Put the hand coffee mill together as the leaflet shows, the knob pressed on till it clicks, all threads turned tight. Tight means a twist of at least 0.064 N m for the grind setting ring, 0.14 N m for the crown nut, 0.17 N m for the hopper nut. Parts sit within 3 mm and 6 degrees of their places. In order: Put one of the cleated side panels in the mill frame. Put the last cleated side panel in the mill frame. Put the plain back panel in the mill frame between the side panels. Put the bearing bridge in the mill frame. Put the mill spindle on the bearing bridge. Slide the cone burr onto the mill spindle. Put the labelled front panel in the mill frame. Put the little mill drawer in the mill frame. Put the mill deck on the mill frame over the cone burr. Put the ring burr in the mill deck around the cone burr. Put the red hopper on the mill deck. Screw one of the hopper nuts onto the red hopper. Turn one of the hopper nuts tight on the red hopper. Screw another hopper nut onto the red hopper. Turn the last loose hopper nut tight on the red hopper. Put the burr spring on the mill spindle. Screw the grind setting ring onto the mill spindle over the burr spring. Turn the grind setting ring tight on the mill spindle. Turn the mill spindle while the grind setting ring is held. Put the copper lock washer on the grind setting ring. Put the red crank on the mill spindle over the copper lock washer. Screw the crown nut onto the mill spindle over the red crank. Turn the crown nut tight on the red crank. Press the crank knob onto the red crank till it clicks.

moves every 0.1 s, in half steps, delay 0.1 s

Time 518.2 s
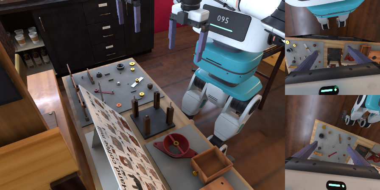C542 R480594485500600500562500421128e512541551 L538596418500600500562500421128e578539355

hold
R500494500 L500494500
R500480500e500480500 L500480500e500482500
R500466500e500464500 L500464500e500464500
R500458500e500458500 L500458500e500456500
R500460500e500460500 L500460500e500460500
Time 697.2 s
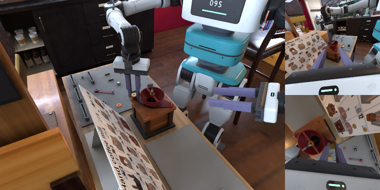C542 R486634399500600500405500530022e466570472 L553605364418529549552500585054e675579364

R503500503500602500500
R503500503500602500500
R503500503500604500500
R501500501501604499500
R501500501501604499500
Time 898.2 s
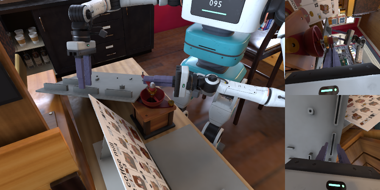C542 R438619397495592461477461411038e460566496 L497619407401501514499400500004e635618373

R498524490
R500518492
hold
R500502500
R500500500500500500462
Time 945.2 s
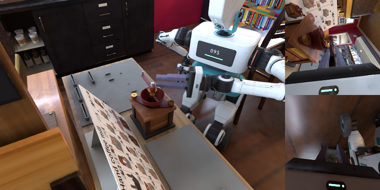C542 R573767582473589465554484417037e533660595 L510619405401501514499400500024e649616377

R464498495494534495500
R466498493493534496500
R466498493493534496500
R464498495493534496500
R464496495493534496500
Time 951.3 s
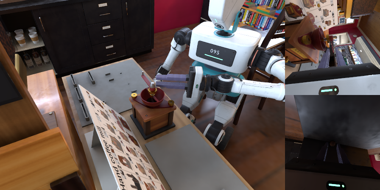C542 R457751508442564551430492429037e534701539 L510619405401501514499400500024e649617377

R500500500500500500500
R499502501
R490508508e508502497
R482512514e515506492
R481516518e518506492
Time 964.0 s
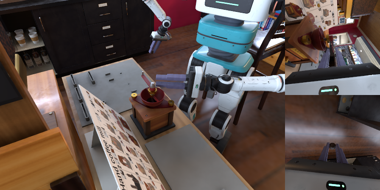C542 R512682581466593515414476455027e494561570 L510619405401501514499400500024e652614396

R457434458489520474500
R456432444486520477500
R459434433485518481500
R462438423481516485500
R466442421481514488500e568398541
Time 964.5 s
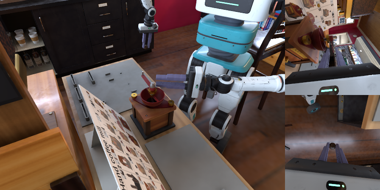C542 R501664567490599508404492473027e490530541 L510619405401501514499400500024e652614396

R473452432484512491500e566426558
R477462442487508494500
R480468444487506496500e570476604
R480462433484508497500e572494606
R475454415480508495500e561504585
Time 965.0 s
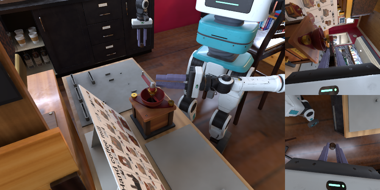C542 R494652549496600494402496483027e508511559 L510619405401501514499400500024e652614396

R477448403478506494500e541508556
R478450399480506495500e523510537
R480452400480504495500e510512525
R481452399479504497500
R484452399480502498500
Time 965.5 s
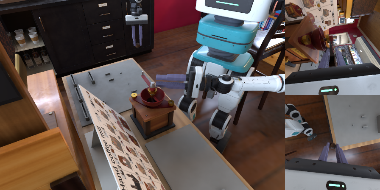C542 R488638522500597476401498489027e518513573 L510619405401501514499400500024e652614396

R488454397480500498500
R491456397480500498500
R491456397482500499500
R494456397482498499500
R496458397482496499500
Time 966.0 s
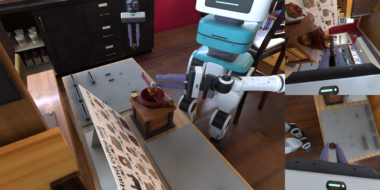C542 R485625494502592460401498490027e514516573 L510619405401501514499400500024e652614396

R499458397483496498500
R502460397484494499500
R505462396484494499500e464512462
R508462396484492499500e467506453
R511462399487490499500
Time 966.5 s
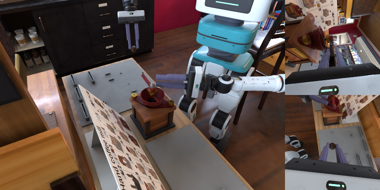C542 R486614465506585448401497485027e504521565 L510619405401501514499400500024e652614396

R514464399487490499500
R515466397490488499500
R518466397490488499500
R524468400490486499500
R526470400493484499500e478510426
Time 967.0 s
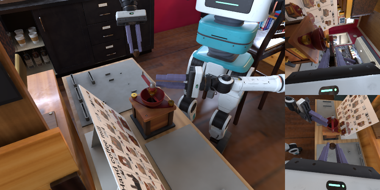C542 R490604437513580442403497475027e496521546 L510619405401501514499400500024e652614396

R527474411494484497500e480516430
R525482425496488499500e482522443
R520486442497490500500e487520455
R514488458499492499500e495510463
R509494476
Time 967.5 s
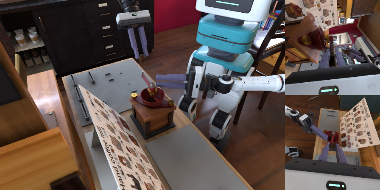C542 R497598416521578441407498463027e491524529 L510619405401501514499400500024e652614396

R504498490
hold
hold
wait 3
R499500501
hold
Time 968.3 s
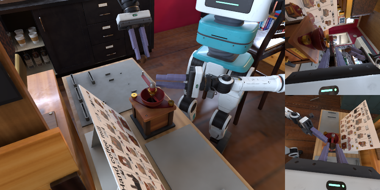C542 R498598414522578441407498462027e491524526 L510619405401501514499400500024e652614396

hold
hold
L485500502500504500500
L470498503501508501500
L461498505501508501500
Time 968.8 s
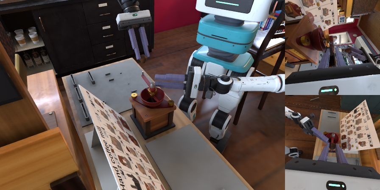C542 R497598414522578441407498463027e491525526 L507619406401500516500400500024e650613396

L459500506500506500500
R500500500 L465500506
L473502506
L486500504
hold
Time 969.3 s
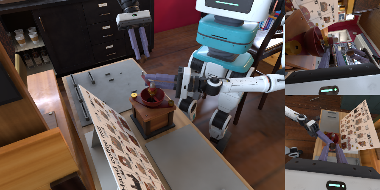C542 R497598414522578441407498462027e491525526 L498619407402500520500400500024e640613397

hold
L500500500500500500495
hold
hold
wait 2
L500500500500500500495
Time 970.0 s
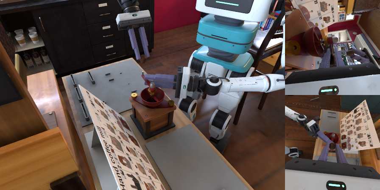C542 R497598414522578441407498462027e491525526 L498618407402500520500400500019e639613397

hold
L500500500500500500496
hold
L500500500500500500497
hold
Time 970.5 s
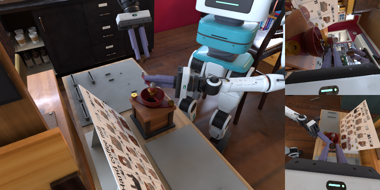C542 R497598414522578441407498462027e491525526 L498619407402500519500400500004e639613397

L500500500500500500497
hold
hold
L500500500500500500505
hold
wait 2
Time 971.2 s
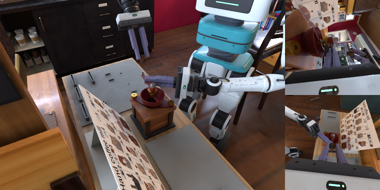C542 R497598414522578441407498462027e491525526 L498619407402500520500400500004e639613397

hold
hold
R499510499
R497522497
R497530497
R497534500
